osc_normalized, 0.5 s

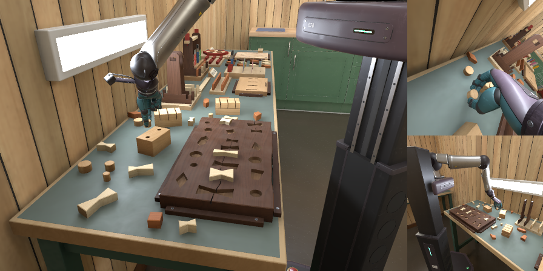R 401 -476 49, 0 0 -100, -26 -97 0, 19, tips 16 30 124, 24 64 125, 7 65 125, -10 41 57, -22 41 52. Base. Camera 583 432 429, -36 -83 -43, -92 40 -1

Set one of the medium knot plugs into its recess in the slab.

[-0.530, 0.410, 0.174, 0.000, 0.000, 0.000, 0.90, -0.003, 0.014, -0.006, 0.000, -0.007, 0.003, -0.004, -0.012, -0.006, 0.002, 0.011, -0.005, 0.000, 0.000, 0.000, 0.000, 0.000, 0.000]
